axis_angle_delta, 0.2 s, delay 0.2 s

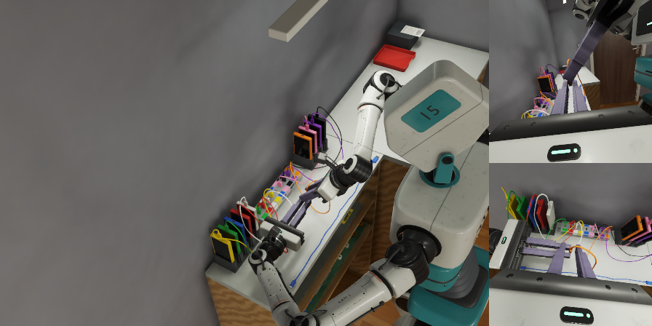R 426 83 217, 64 -1 -77, 0 -100 0, 25. L 429 91 187, 0 -100 0, -100 0 0, 11. Base. Camera -141 1035 1544, 44 -53 -72, -83 -55 -11

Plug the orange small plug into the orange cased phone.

right position: 0.5 -0.1 -0.5; rotation: 0.82 -0.42 0.40 0.1; gripper: 0.0
left position: 0.0 0.0 0.0; rotation: 0.90 0.00 -0.45 0.2; gripper: 0.0
base: 0.0 0.0 0.0
